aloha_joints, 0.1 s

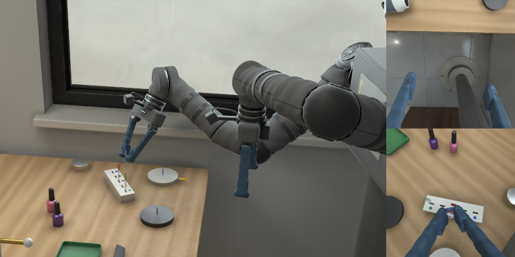R joints 49 -10 40 85 125 131 62, 685 -331 111, 47 27 -84, 60 -79 8, 11. L joints 116 25 -106 115 -97 91 -144, 413 48 242, 0 0 -100, -36 -93 0, 124. Camera 743 1344 1012, -13 -89 -43, -99 13 3
[2.031, 0.438, -1.858, 2.016, -1.692, 1.585, -2.509, 1.00, 0.858, -0.169, 0.705, 1.476, 2.184, 2.282, 1.077, 0.08]

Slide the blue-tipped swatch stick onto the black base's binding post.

[2.031, 0.438, -1.858, 2.016, -1.693, 1.585, -2.508, 1.00, 0.773, -0.169, 0.508, 1.557, 2.102, 2.498, 0.891, 0.00]
